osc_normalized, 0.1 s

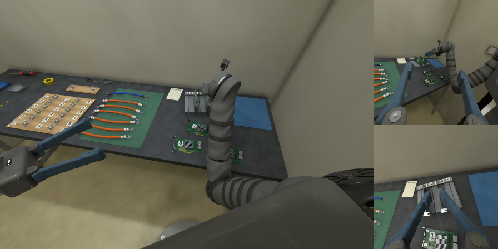R 589 -307 143, 74 -22 -63, -37 -92 -11, 23. L 372 129 268, 33 -94 -7, -93 -33 17, 124. Camera 93 -25 572, 61 -21 -77, -33 -94 0

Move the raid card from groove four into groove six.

[-0.005, 0.000, -0.004, -0.015, 0.004, 0.001, 0.63, 0.000, 0.000, 0.000, 0.000, 0.000, 0.000, -1.00]
